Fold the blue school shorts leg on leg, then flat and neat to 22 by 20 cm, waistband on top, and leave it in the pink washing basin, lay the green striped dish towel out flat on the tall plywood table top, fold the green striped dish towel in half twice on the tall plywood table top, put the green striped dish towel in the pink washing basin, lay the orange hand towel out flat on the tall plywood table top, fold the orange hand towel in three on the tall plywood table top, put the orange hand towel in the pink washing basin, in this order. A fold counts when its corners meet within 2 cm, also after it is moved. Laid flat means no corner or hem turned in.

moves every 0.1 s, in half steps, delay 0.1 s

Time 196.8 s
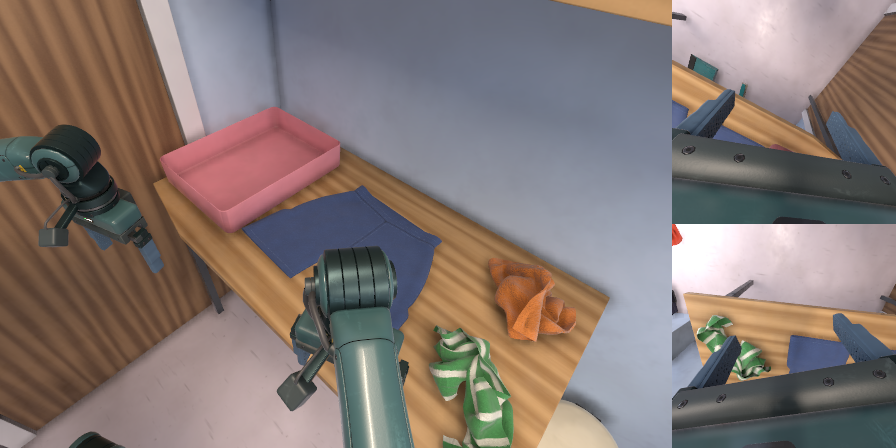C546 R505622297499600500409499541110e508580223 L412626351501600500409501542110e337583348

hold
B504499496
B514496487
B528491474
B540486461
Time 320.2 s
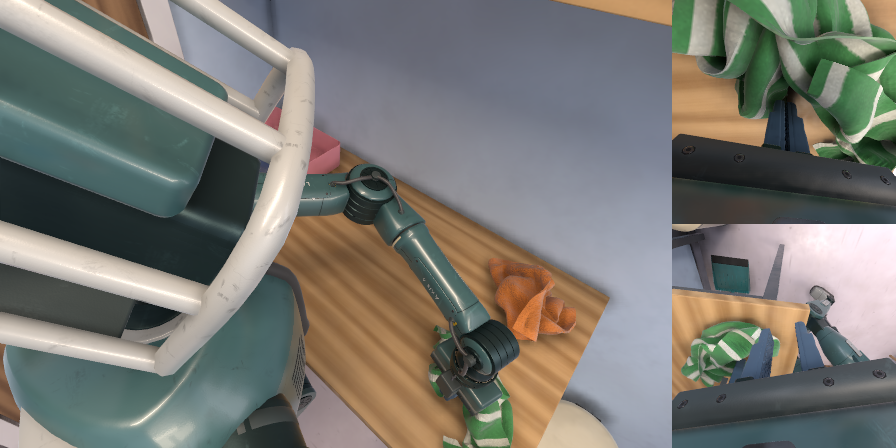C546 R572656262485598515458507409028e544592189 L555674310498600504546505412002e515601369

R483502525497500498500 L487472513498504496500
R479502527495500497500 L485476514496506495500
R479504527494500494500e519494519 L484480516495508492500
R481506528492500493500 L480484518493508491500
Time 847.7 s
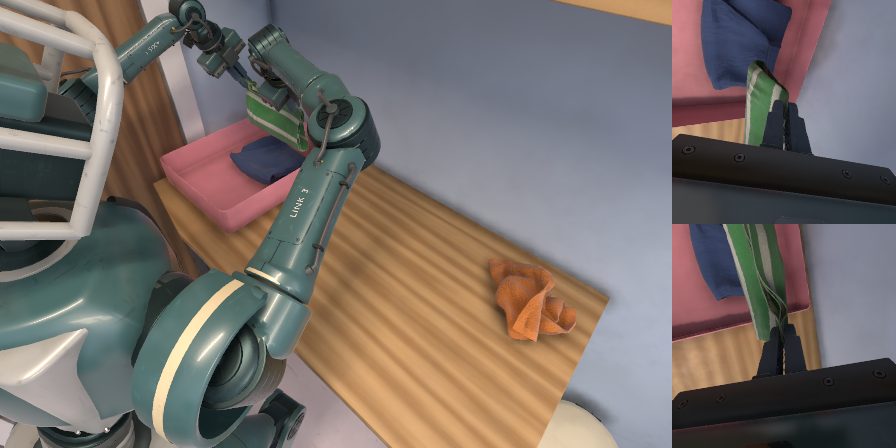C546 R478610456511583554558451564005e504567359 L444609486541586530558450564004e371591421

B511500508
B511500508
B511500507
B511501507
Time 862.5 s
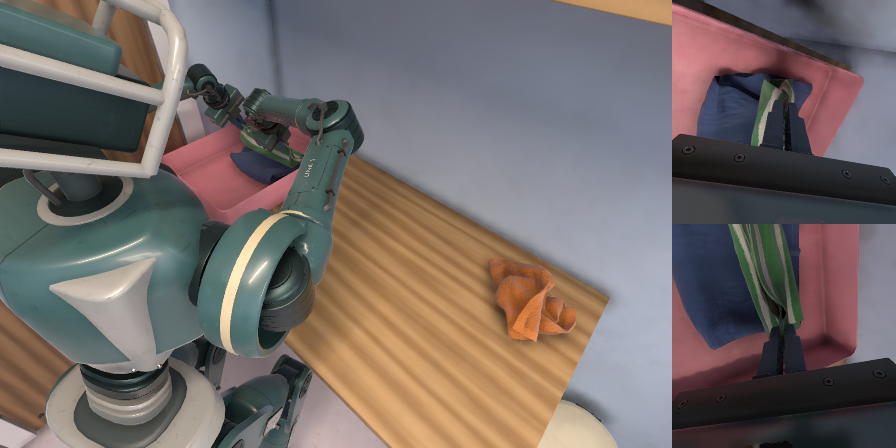C546 R466653475515585550554450568005e502585390 L430652502525587543554451568004e358611431

R494508494 L494508494
R496508495 L494510494
R495510492 L494510494
R495508492498500499500 L494510494
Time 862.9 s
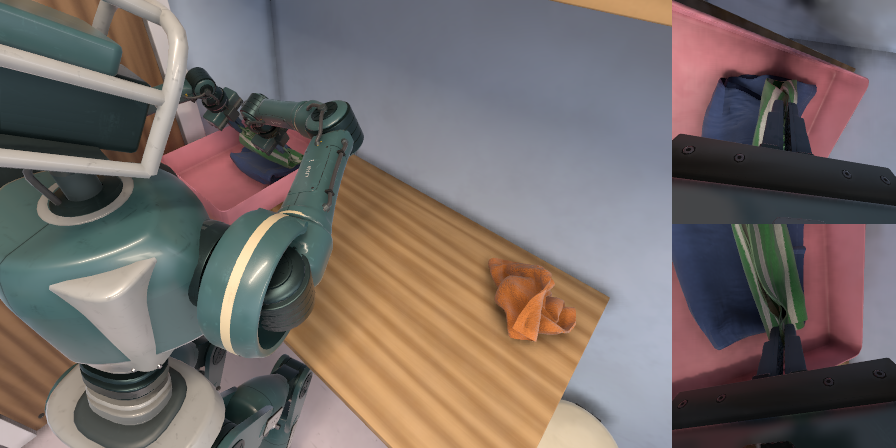C546 R465655474515585550554450568005e501586390 L429654501525587543554451568004e357612430

R495508492 L494508494
R496508495 L494508494
R496510495 L494508494
R497508493 L496508495
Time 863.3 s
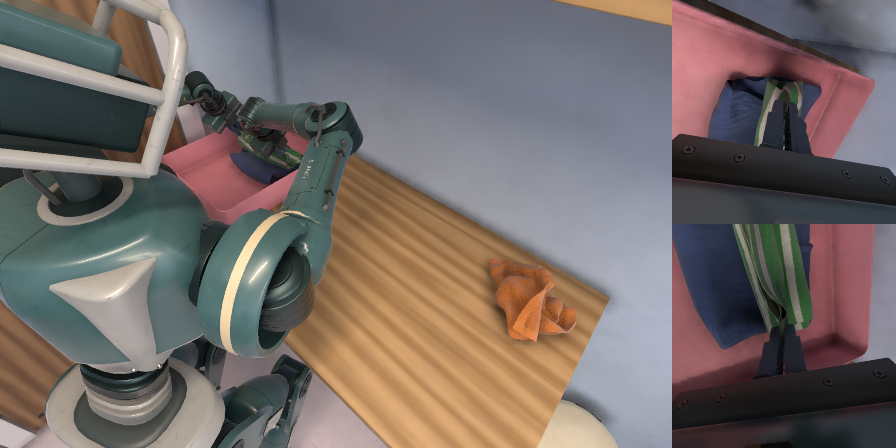C546 R464657473516585550554450568005e501586390 L428655500525587543554451568004e355612429

R495508492498502499500 L496510495
R497508493 L494510494
R494510494 L494510494
R494510494 L494508494
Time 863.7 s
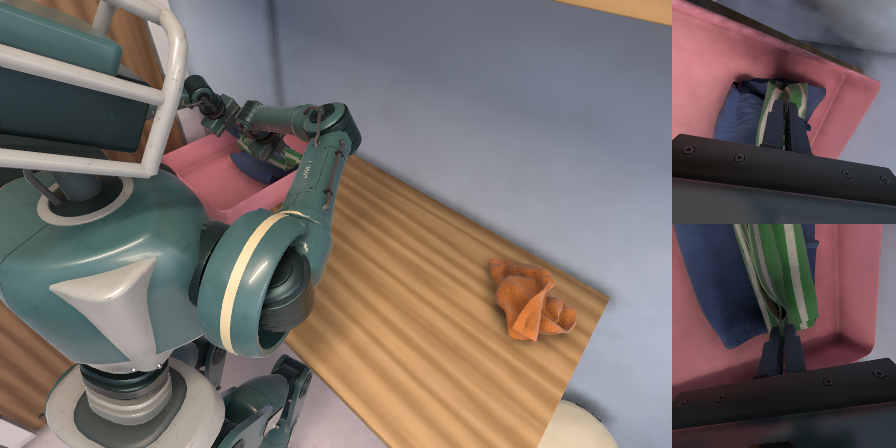C546 R463659471516585549554450568005e500587390 L427657498525587543554451568004e353613429

R495510492 L494508494
R497510493 L494510494
R498510496 L496510495
R498510496 L496510495
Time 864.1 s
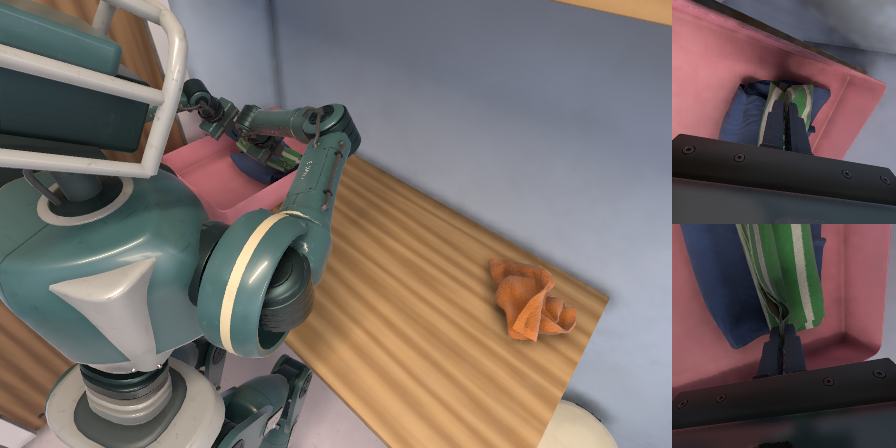C546 R462661470516585549554450568005e500588390 L426659497525587543554451568004e352614428

R496510495 L496510495
R495510492 L494510494
R497510493 L495510497
R496510495 L495510497
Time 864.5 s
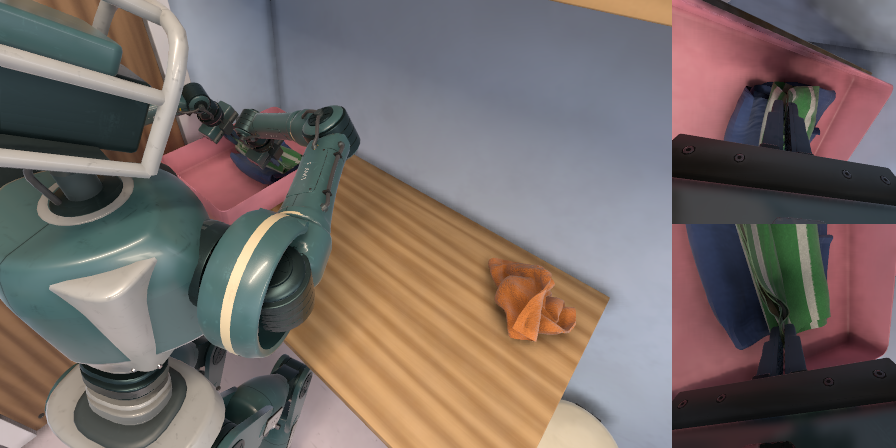C546 R461663469516585549554450568005e500589391 L425661496525587543554451568004e351615427

R498510496 L495510497
R496510495499500497500 L496510495
R496510495 L498510496
R498510496 L498512496
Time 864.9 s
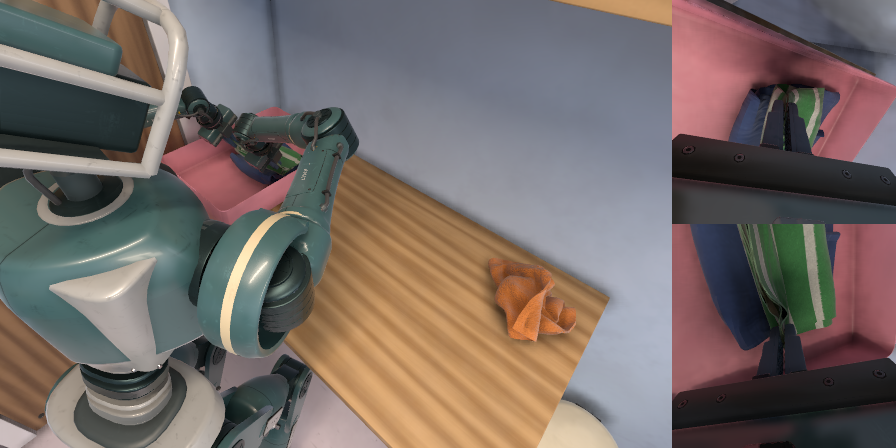C546 R460665468517585549553450568005e499590391 L424663495525587543554451568004e350616427

R499508497 L498510496500500500500
R499506497
hold
L499500502
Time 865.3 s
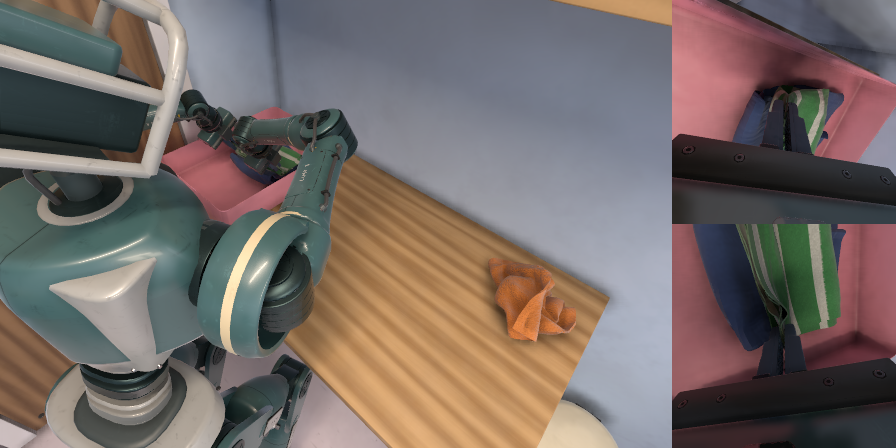C546 R460666468517585549553450568005e499590391 L424665495525587543554451568004e349616426

hold
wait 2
R499502497 L498502499503500499500
R498504496503500499500 L498506496
R499506495 L494510494504500498500
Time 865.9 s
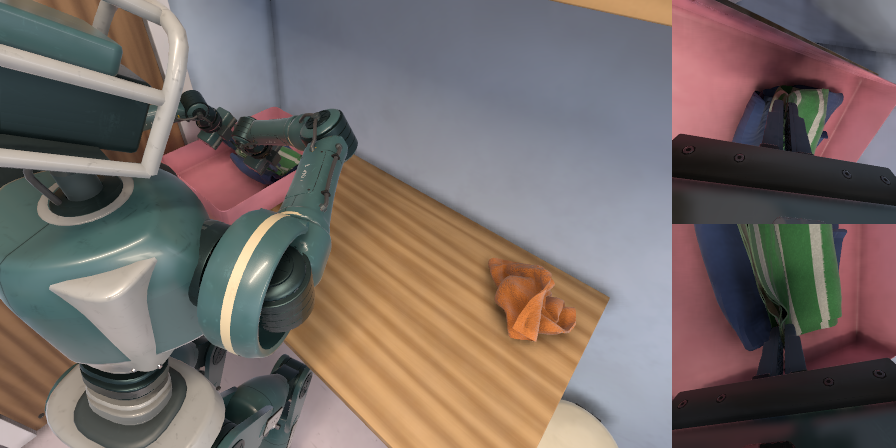C546 R459667467517585550553449568005e499590391 L424665495526586544554449567004e349617426

R499506495503502499500e495494501 L494510494
R497506493502502497500 L494508494503500499500
R494506494502500497500 L496508495504500498500
R496506495 L496510495
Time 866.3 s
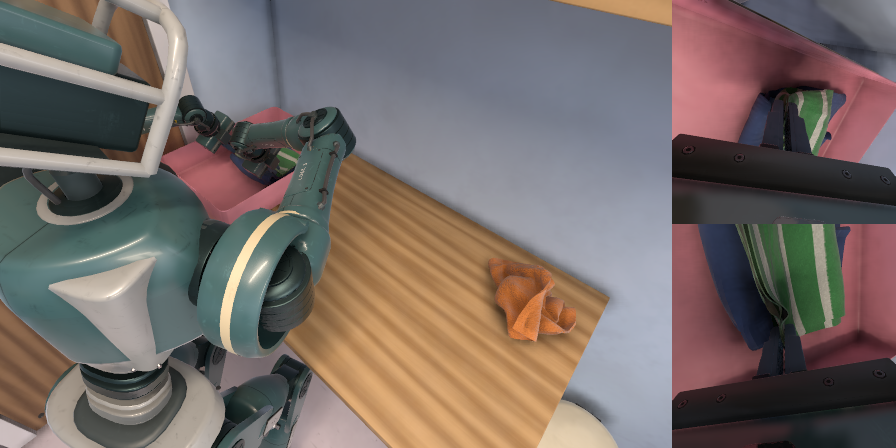C546 R459668466519584551553447566005e498589391 L423667493528585546553447566004e346618425

R496506495503500499500 L496510495501498498500
R497504493 L496508495501498498500
R498502496501500498500 L497504498503500499500
hold
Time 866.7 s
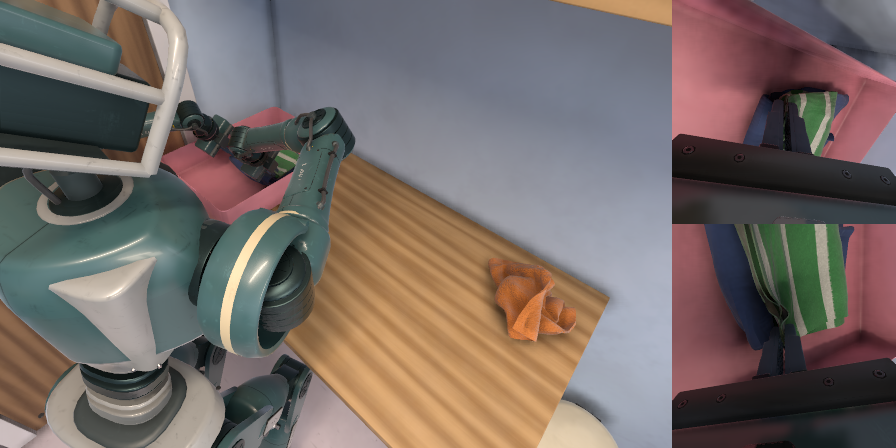C546 R458669465519583553553446566005e497590391 L422668492529583547552445566004e345619424

hold
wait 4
R501500498500500500507 L500500500500500500507
R503500499
R503500502500500500510 L501500503499500502510
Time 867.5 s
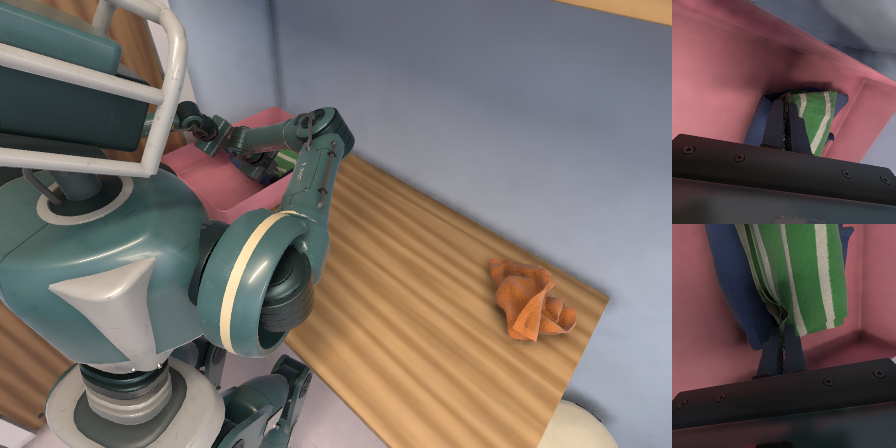C546 R458669465519583553552446566005e498590391 L422668493529583547552445565005e344619423

R502500504498500499504 L501500503497500501504
R501498503497500501500 L503498502
R500498500499500502497 L502498501499500502500
R502498501499500502508 L502498501499500502508
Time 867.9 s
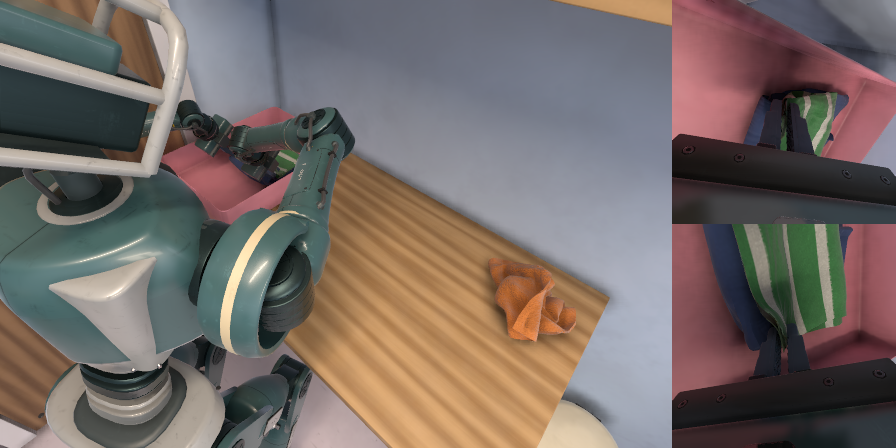C546 R458669466519583552552446566008e498590391 L422668493528584546552446566008e345618424

R500498500497500501500 L500498500496500502500
R498498499496500502500 L499498497496498502510
R496498495495500504500 L496498495495498504500
R495500492495500504505 L493500491495500504503
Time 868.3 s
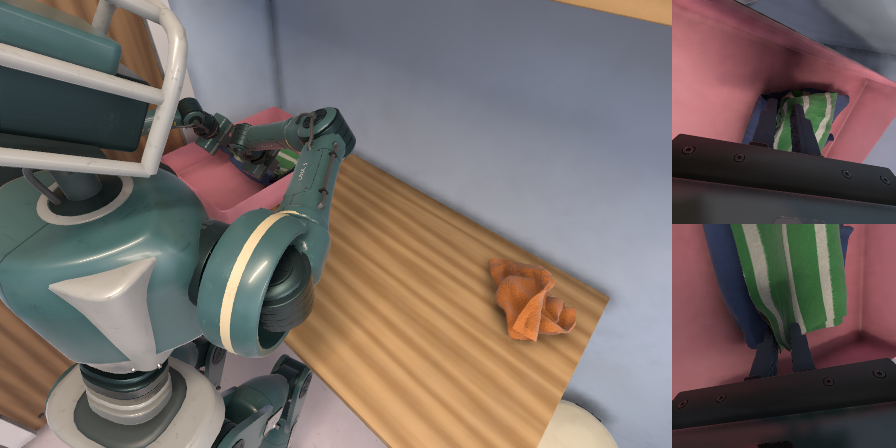C546 R458668466518584551553448567016e498590391 L422668493526586545553449567018e346618425

R492500490495500504500 L492500490495500504500
R490500489495500504500 L493500489495500504500
R493498489495500504500 L493498489495500504500
R493498489496500502500 L492498490496500502500
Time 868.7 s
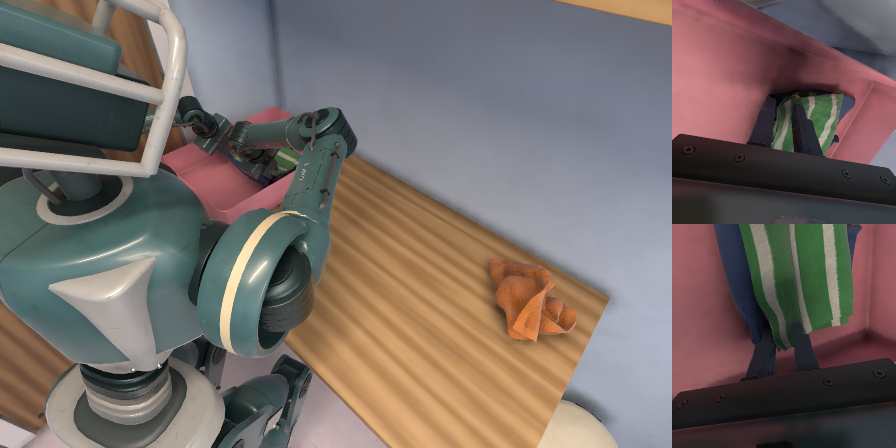C546 R457668464515587547555453569021e499589391 L421668491524588541555453569021e346617425

R492498490496500502504 L492498490496500502505
R492498490496500502500 L493498489496500502500
R493498491496500502500 L495498490496500502500
R493498491496500502503 L495498490496500502500
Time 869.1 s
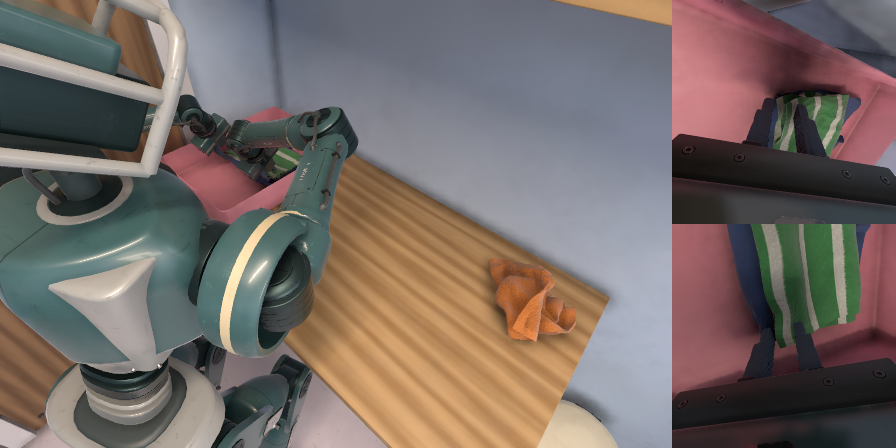C546 R455668461514588545556456570025e499589391 L419667488522589539556456570026e345616424

R492498490496500502500 L493496491496500502500
R492496490496500502500 L492496490496500502500
R492496490496500502500 L492496490496500502504
R493496491496500502500 L495496490496500502500
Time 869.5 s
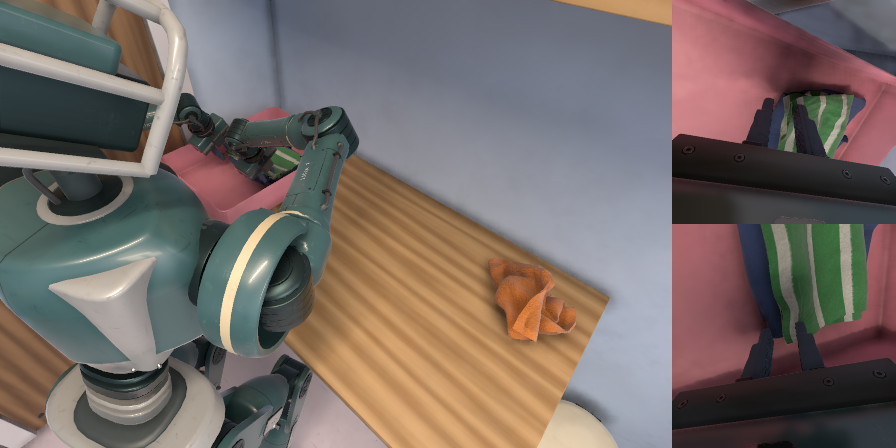C546 R453667459512590543556458571028e499589391 L418667486520591537556459572026e344616424

R495494492498500503508 L496494491496500502506
R497492493498500503500 L498492492498500503500
R497490493498500503500 L497492493498500503500
R499490495500500504506 L499492495496500502506
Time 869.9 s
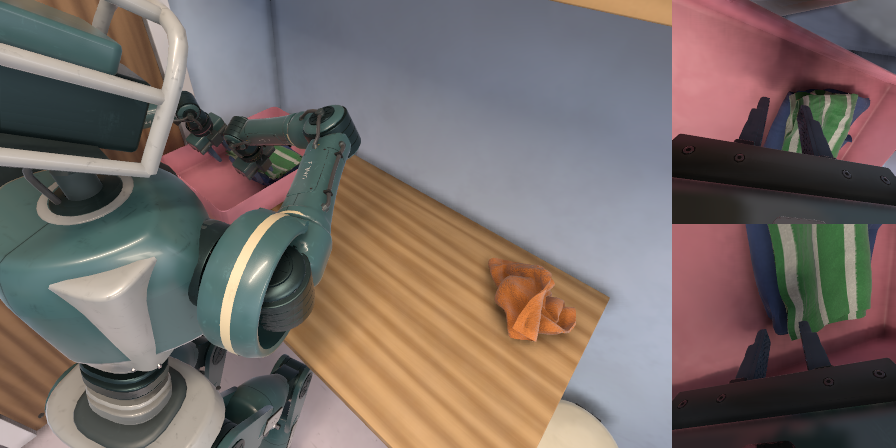C546 R452666458510591541557461572036e501588390 L417665485519592535557461572035e343615424

R500490496 L500490496
R500490496501498503500 L502488497
R500490496 L502488497
R500490496499498502500 L500488496499500502500
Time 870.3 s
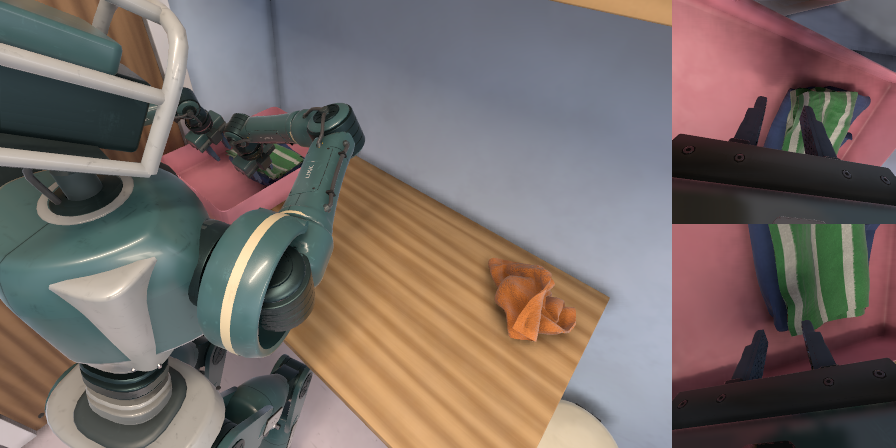C546 R452663457507591541558462572042e503586390 L417663484518593533557463573041e343614424

R502488497499500502500 L500488496
R502488497501500503505 L502490497499500502506
R502488497501500503500 L501490498
R499490497 L502488497
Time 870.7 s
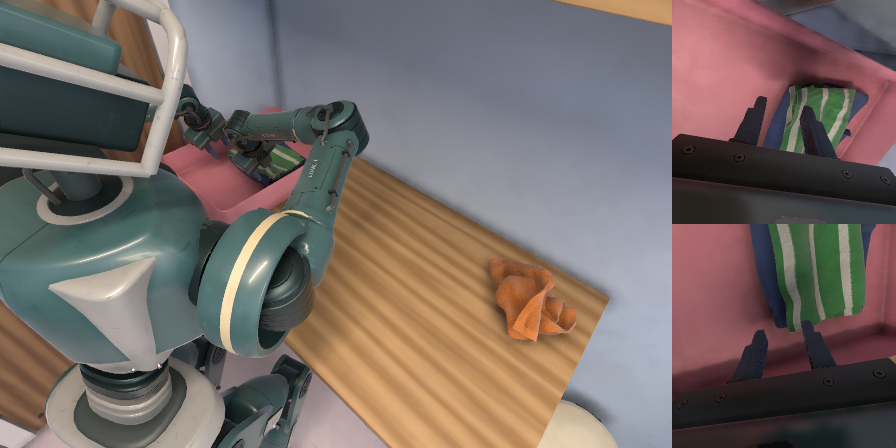C546 R453661456506591541558463573046e505585389 L417661483517593533558464573047e344613425

R501490498499500502500 L502488497
R502488497499498502500 L501488498497500501500
R502488497 L501488498
R502490497501500503500 L502488497
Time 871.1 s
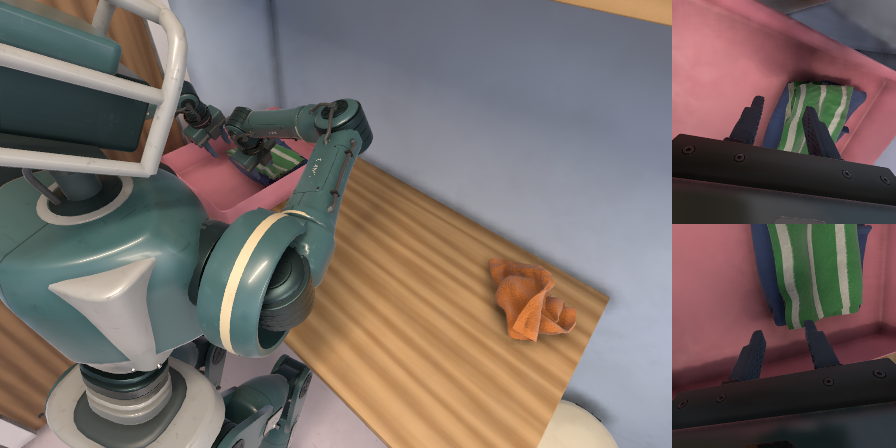C546 R453659455504591541558464573047e506584388 L417658482516593532558465573047e344612425

R502490497501500503504 L502490497500500500503
R502488497 L501490498
R501488498499500502500 L501490498499500502500
R501488498 L501488498e502490504
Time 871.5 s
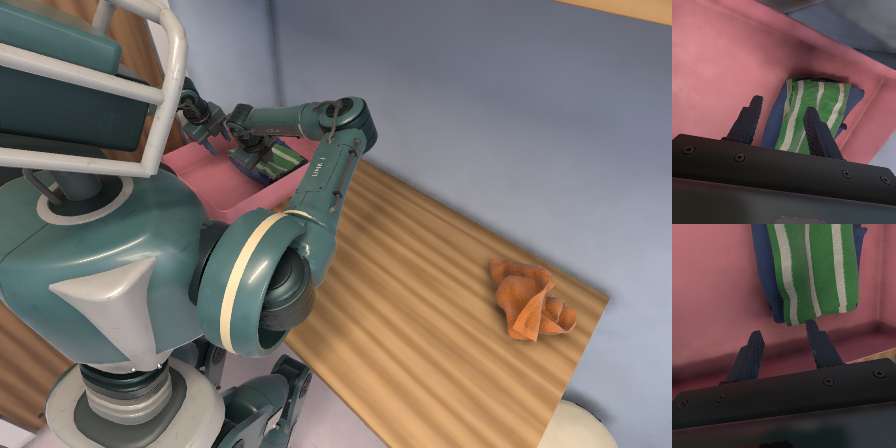C546 R453656455503591541558465573051e507582388 L418656482516593532558465574050e344611425

R503490499 L503490499e501490503
R501494498 L501494498e499492502
hold
hold
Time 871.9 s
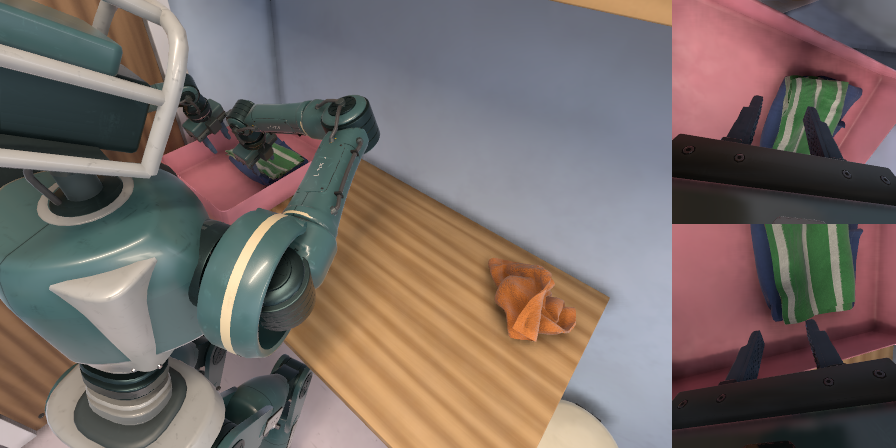C546 R453655455503591541559465573051e508582387 L418654481516594531558466574050e344610426

hold
hold
hold
R500502500
R498502499
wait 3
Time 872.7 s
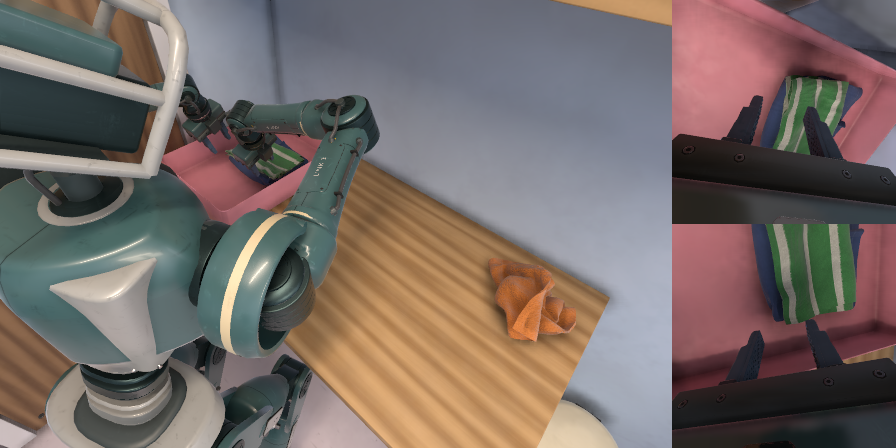C546 R453655454503591541559465573051e508582387 L418654481516594531558466574050e344610426

R500500500500498500500
R500500500499494497500 L500498500
R500500500499490495503 L503496499
R500502500498484492500 L503492499
R500502500497480489504 L504492500497500501500
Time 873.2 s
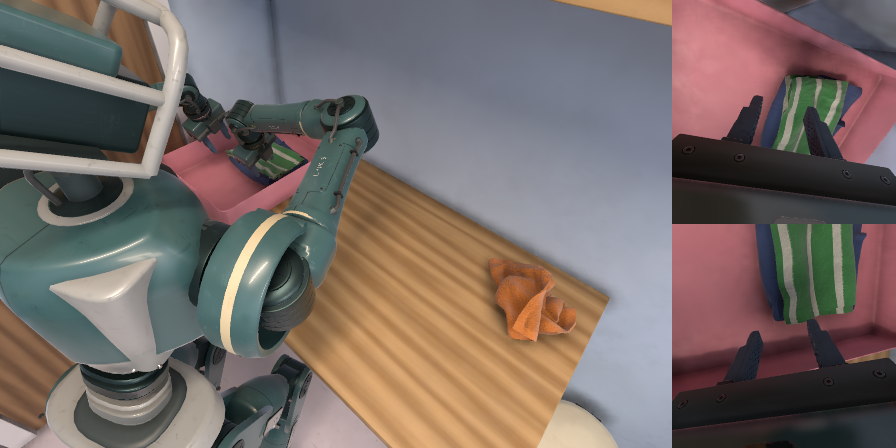C546 R453655454503591540552464578054e508582387 L418653481516594531558466574050e345609426

R502502501497478486500 L503490502
R501500503497476486504 L503490502
R499500502497474486500 L502488501499500502500
R499500502498474485500 L504488500
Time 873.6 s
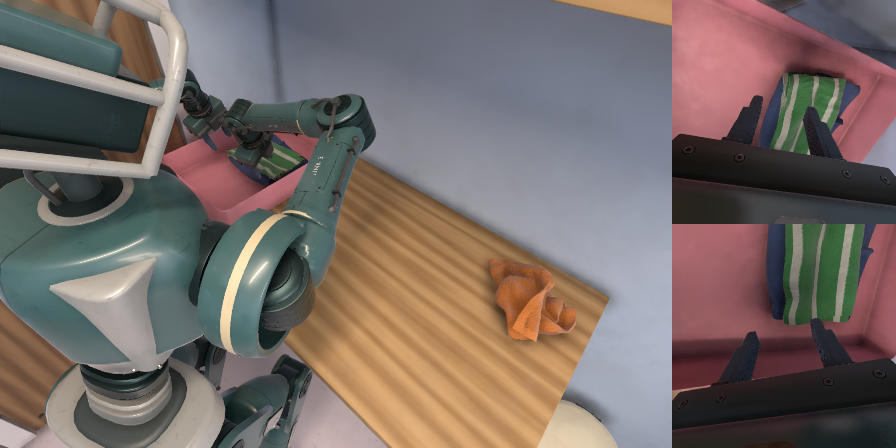C546 R453655455505592539534462586062e506582388 L419651481515594530559467574050e346609427

R500502500498472485504 L504488500
R500502500496472484500 L504490500
R502502501496472484504 L503490502499500502500
R501500503496472484500 L503490502
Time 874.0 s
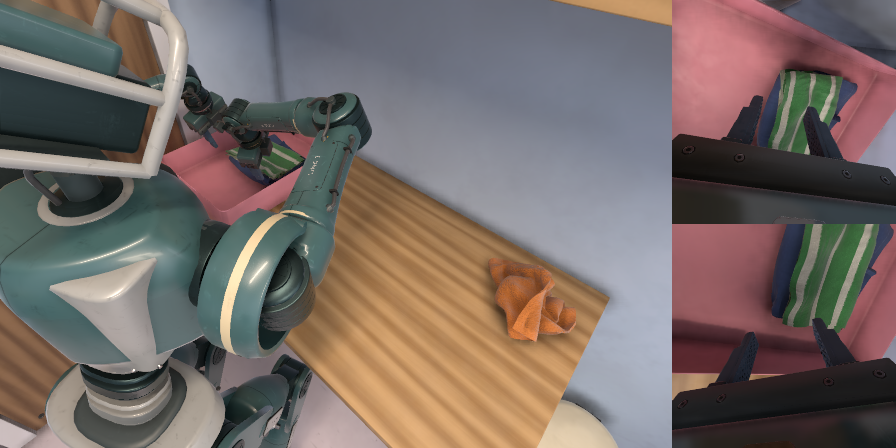C546 R453656455508592538511462592070e504581388 L420649482514595529559468574050e347608428

R499502502496472484500 L503490502497500501500
R500502500496470484500 L503490502
R502502501496470484500 L503488502499500502500
R503502502496468484504 L506488501499500502500
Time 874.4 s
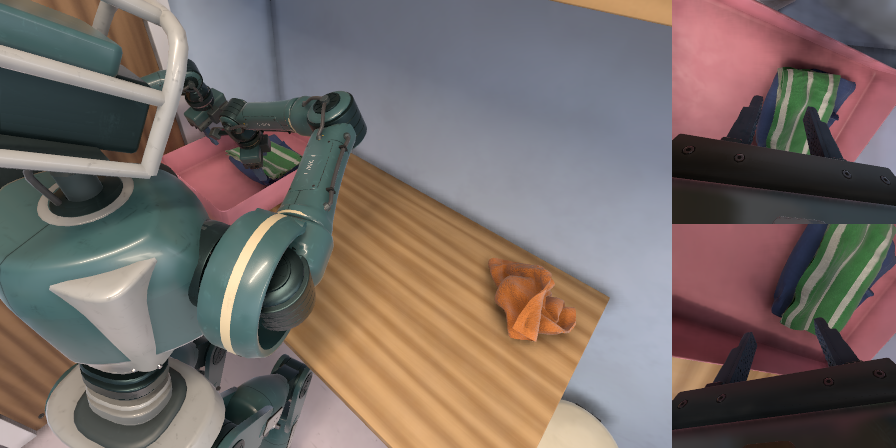C546 R453656455511592537486465593070e502581389 L420647482514595528559470575050e349607428

R503502502495468485500 L506490501
R502502504495466485500 L503490502
R502502504494466483500 L503488502499500502500
R502502504494466483503 L503488502
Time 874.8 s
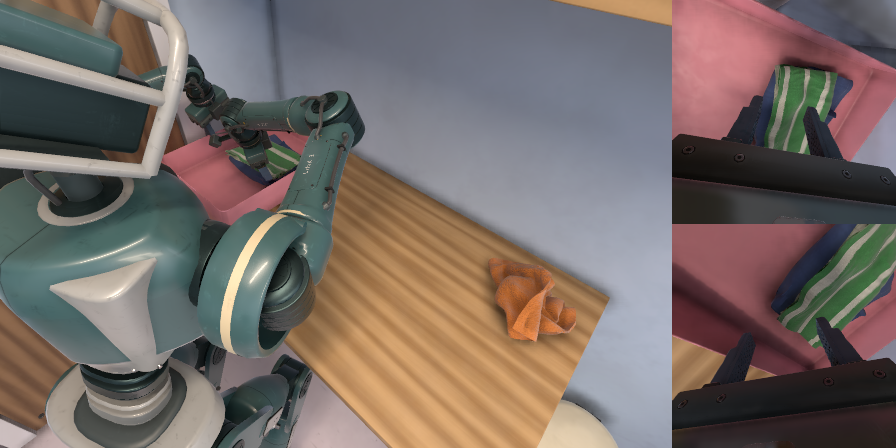C546 R454656456513592536460471587074e501581389 L421644482513595527559470575050e350606429

R504502505494466483500e490494501 L503490502497500501500
R506502506495466485500 L503490502
R506502506495468485500 L503490502499500502500
R506502506495470485503 L503492502
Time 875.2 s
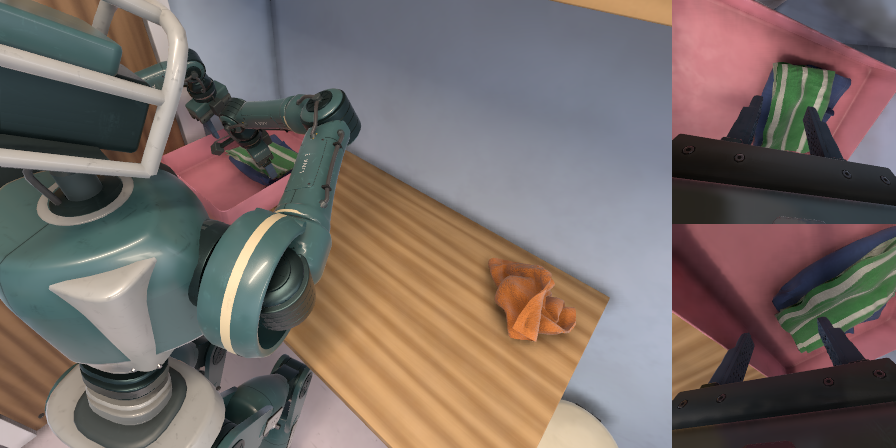C546 R455657457515592536437481575077e500581389 L422642483512596526560472575050e352604430

R504502505497474486500 L502494504
R502502504497480489500 L501494503
R502502501497486493500 L502496501
R502502501498490496500
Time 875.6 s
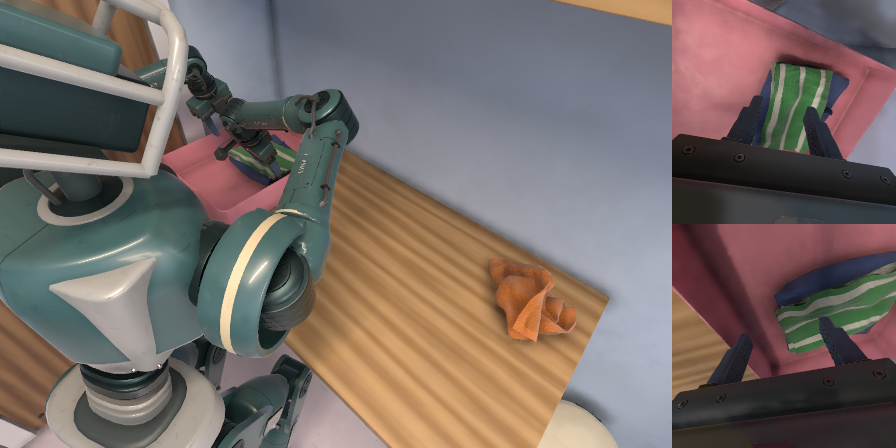C546 R456657458516592536425488565080e499581390 L423641483512596526560472575050e353604430

R502500501
hold
hold
R501498498500498500500 L500498500
R502494497500494500500 L502496501497500501500
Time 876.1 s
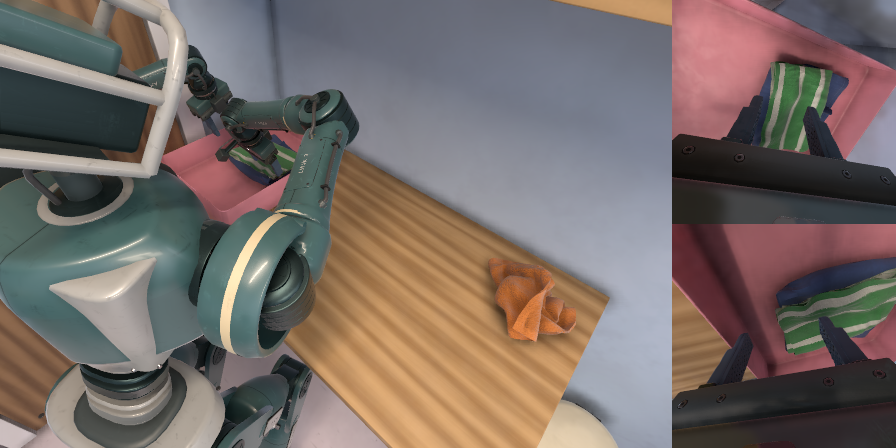C546 R456657458516592536423489563080e499581390 L423641483512596526560472575050e353604430

R505492496501492498500 L503494499
R505492496499490497500 L504494498
R506492494498488499500 L501494498
R506490494498488499500 L501494498
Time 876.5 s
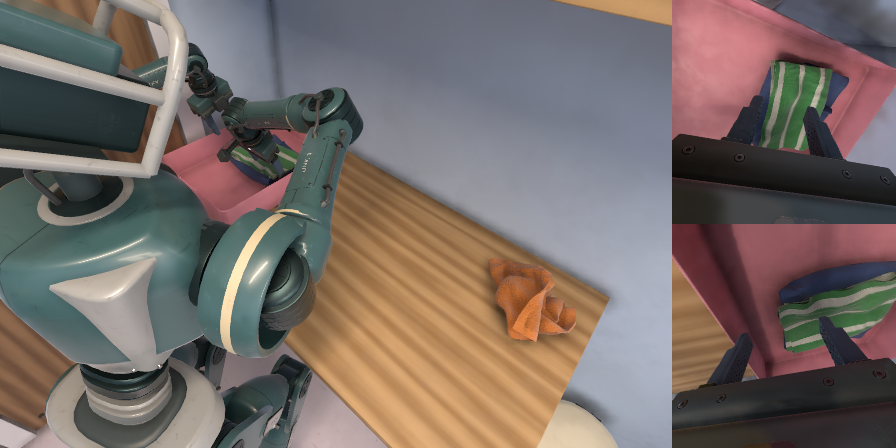C546 R457656457515592537419490558080e502579389 L423640483512596525560473576050e354603430

R506490494501488498500 L501494498
R506492494499488497500 L502494497498500499500
R506494494498488499500 L504494498
R505492496498488499500 L503494499
